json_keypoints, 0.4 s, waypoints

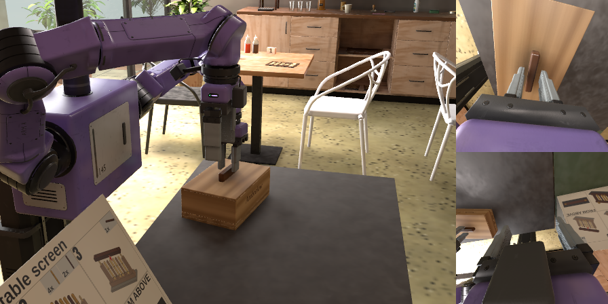R 440 -160 327, 0 0 -100, 0 -100 0, 94. L 358 225 124, 0 0 -100, 98 -20 0, 32. Base. Camera 679 -1035 657, -23 91 -36, 97 25 1
{"right": {"points": [440.4, -159.9, 447.2, 440.4, -102.9, 327.2, 440.3, -216.9, 327.2]}, "left": {"points": [357.5, 225.0, 243.9, 382.9, 219.5, 123.9, 332.2, 229.6, 123.8]}, "base": [0.0, 0.0, 0.000]}

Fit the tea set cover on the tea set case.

{"right": {"points": [440.1, -159.9, 447.2, 440.1, -102.9, 327.2, 440.1, -216.9, 327.3]}, "left": {"points": [403.1, 258.5, 304.5, 456.4, 248.0, 184.5, 349.8, 269.2, 184.5]}, "base": [0.2, 0.0, 0.000]}
